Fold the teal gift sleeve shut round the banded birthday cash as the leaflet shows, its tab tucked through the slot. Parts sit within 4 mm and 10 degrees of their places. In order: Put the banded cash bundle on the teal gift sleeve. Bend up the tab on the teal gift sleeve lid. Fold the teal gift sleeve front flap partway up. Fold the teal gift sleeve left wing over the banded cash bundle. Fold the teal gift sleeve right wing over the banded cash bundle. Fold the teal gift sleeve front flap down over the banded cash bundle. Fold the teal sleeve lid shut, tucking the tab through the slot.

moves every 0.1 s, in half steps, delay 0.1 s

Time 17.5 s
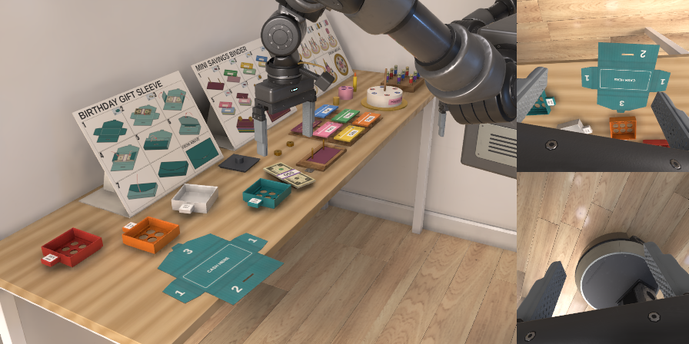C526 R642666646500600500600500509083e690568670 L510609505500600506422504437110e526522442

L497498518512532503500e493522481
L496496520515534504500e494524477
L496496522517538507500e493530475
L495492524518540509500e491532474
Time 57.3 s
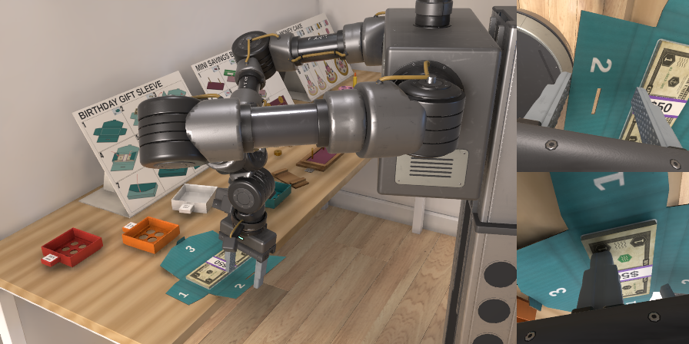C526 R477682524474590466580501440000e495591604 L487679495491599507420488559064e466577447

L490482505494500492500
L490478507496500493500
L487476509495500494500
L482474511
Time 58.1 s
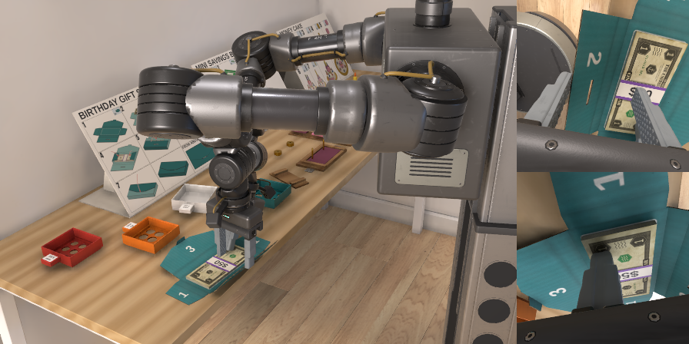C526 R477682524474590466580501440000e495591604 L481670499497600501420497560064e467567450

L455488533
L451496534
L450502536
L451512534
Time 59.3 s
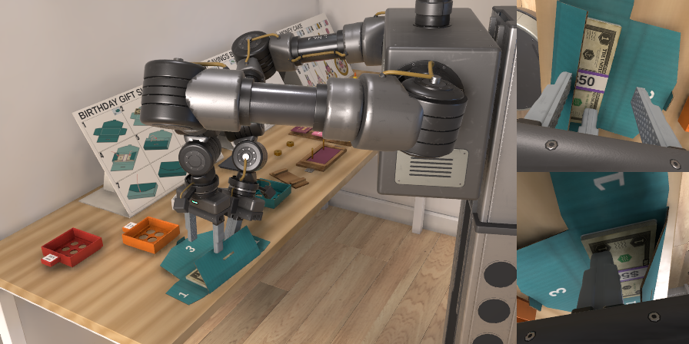C526 R477682524474590466580500440000e495591604 L467670510497600502420497560064e467567457

L537490467501502498488
L523482463501518498500
L500476465500540500481
L470478466500562500500
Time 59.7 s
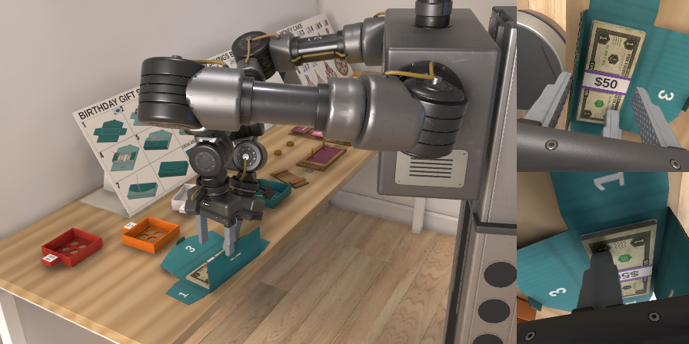C526 R477682524474590466580501440000e495591604 L473667504497600502424497565055e467564450

L449488467500576500500e505476460
L435502467500586500500e504484464
L430510467500594500500e503490474
L430516467500598500500e502500480
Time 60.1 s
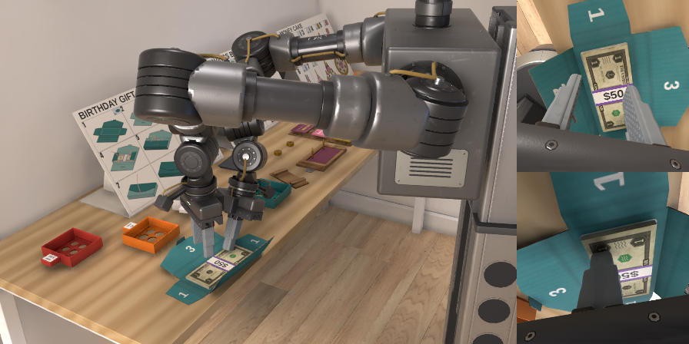C526 R477682524474590466580501440000e495591604 L464665497498600503467496594045e468561443

L434520470500596500500e499516481
L447534476502592501500
L465548484500586500500e494540498
L482548491500574500500e494538505
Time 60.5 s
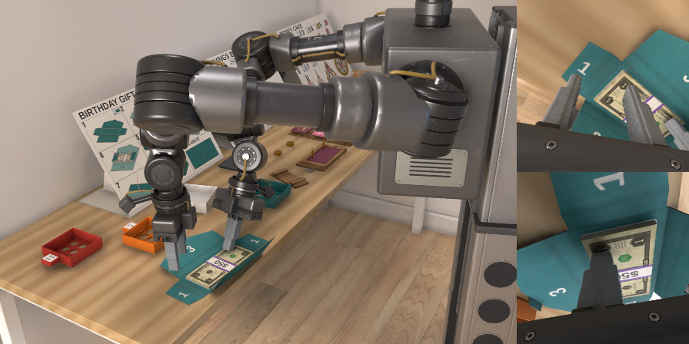C526 R477682524474590466580501440000e495591604 L452670492501600504529496596045e468565442

L494540498500558500500e496534507
L498536501502534501500
L498540501
L498540499
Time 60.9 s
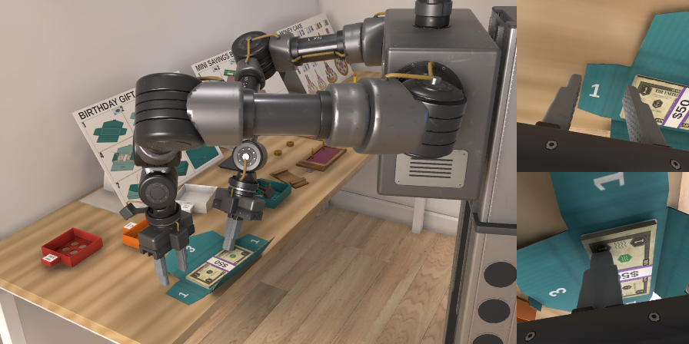C526 R477682524474590466580501440000e495591604 L451677491503600504560495580045e467572443

L498540499e498534501
L498530499e499534496
L498522499e497528495
L498510499e499516496
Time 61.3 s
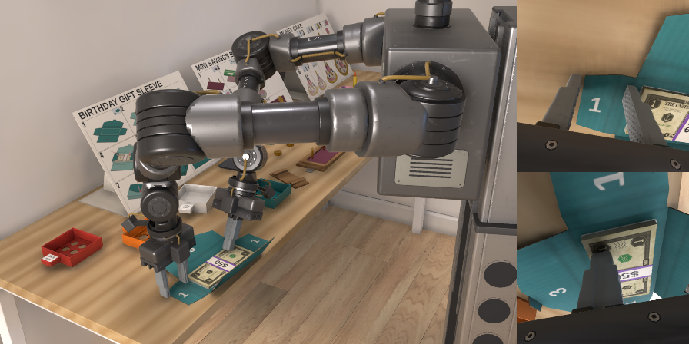C526 R477682524474590466580501440000e495591604 L451684491503600504560495580045e467578443

hold
L498506499500500500500
hold
hold
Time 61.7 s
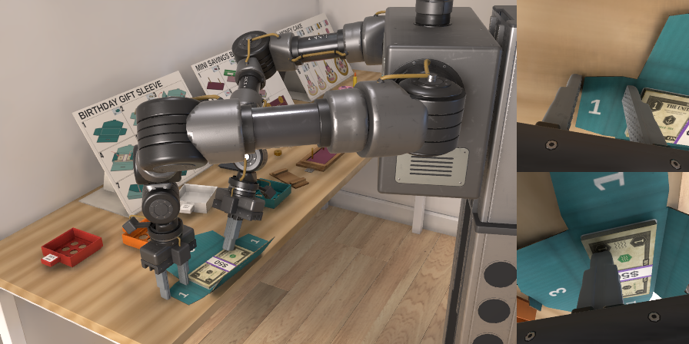C526 R477682524474590466580501440000e495591604 L451684491502600503560496580045e467578443

L499504502
L501504504501504498500
L502504507
L504504509
hold
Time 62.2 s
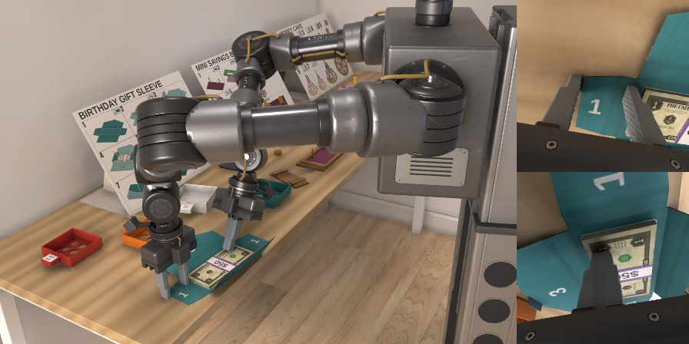C526 R477682524474590466580501440000e495591604 L451684492502600503561496579045e466578443

L503502505
L501500504
L501496504
L501494504
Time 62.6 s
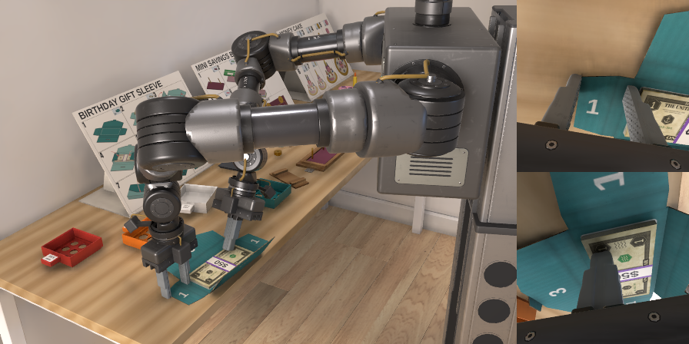C526 R477682524474590466580501440000e495591604 L452684492502600503561496579045e466578443

L501492502
L498494499
L495498496
L493508496
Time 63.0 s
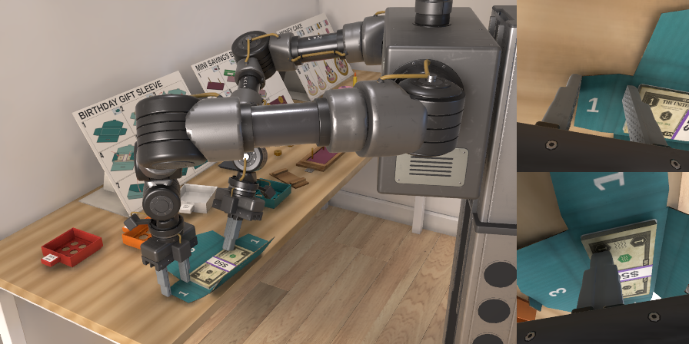C526 R477682524474590466580501440000e495591604 L451683492503600503561496579045e467577443

L495514496
L500514500
L503506505
L504504507500500500500
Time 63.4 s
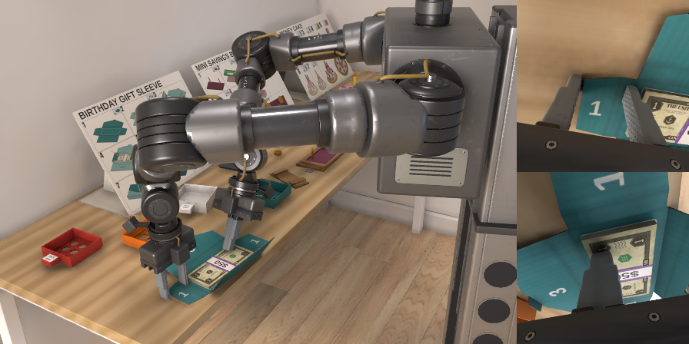C526 R477682524474590466580501440000e495591604 L451684491502600503561496579045e467578443

L506504508
L503500505
L503498503
L503494503
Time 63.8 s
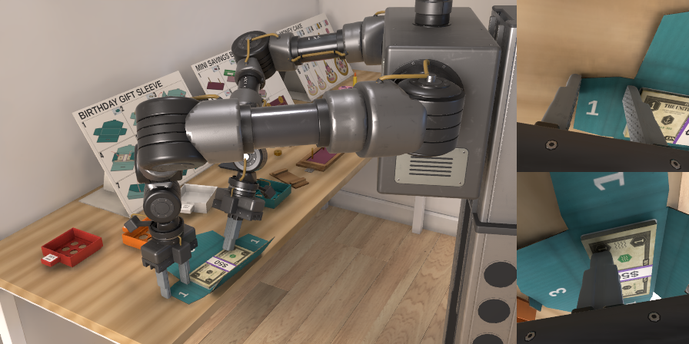C526 R477682524474590466580501440000e495591604 L452684492502600503561496579045e466578443

L503490505
L503488505
L504486507
L506488508
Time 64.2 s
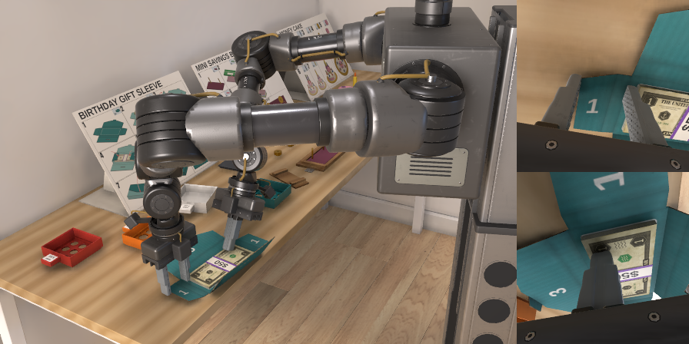C526 R477682524474590466580501440000e495591604 L452682492502600503561497579045e467576443

L507488510
L511490514
L513490518
L518494524503500497500
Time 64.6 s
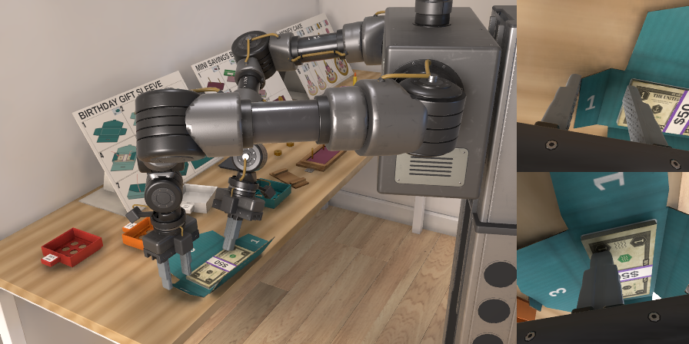C526 R477682524474590466580501440000e495591604 L453679494502600503561497579045e466575444

L522496531506500493500
L523500534508500494500
L522504531509500492500
L509514513510500493500
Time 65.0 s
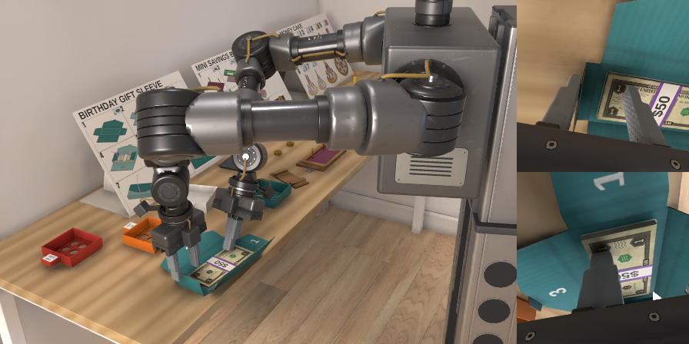C526 R477682524474590466580501440000e495591604 L458678500505600507561491579045e466576445

L493522494511500491500
L484524483510500493500
L486524483
L492516491
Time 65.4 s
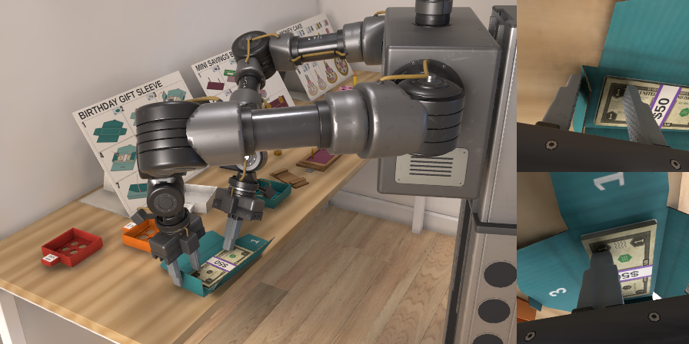C526 R477682524474590466580501440000e495591604 L456682498510599513560484578045e467580441

L498510499501500498500
L501504504
L504502509
L507500510498500501500
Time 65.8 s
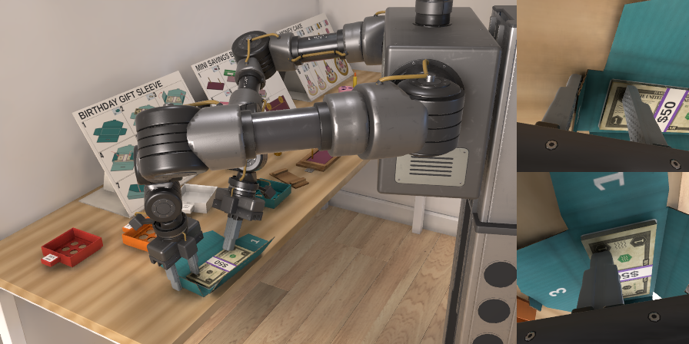C526 R477682524474590466580501440000e495591604 L457683498510599513560483578045e467580441

L507496510494500505500
L507494510494500507500
L509492513494500505500
L512496516494500505500
